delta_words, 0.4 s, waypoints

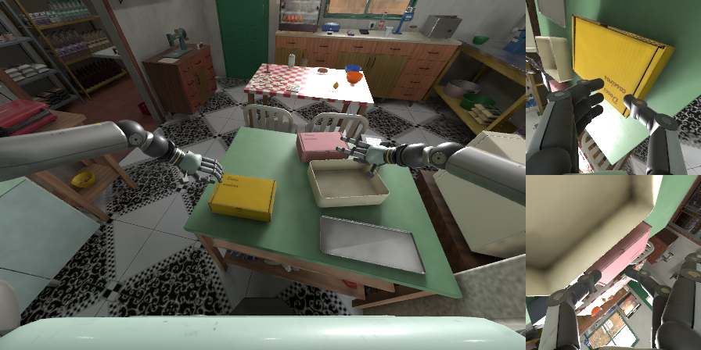R 393 522 565, -39 63 67, -79 -60 9, 34, tips 0 -27 145, 23 99 132, 0 25 146, -23 103 129. L -187 527 445, 66 75 5, -75 66 -4, 28, tips 0 24 145, 23 -22 147, 0 -22 146, -23 -22 146. Base. Head 0 49. Camera 662, 0 75 66, 100 0 0

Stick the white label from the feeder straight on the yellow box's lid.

R right 86 down 5 away 24 tipaway 1 cw 23 tipleft 13 open 1t500500500i500504497m500500500 L right 0t500499500i500500500m500500500r500501500 B500500500 E500500
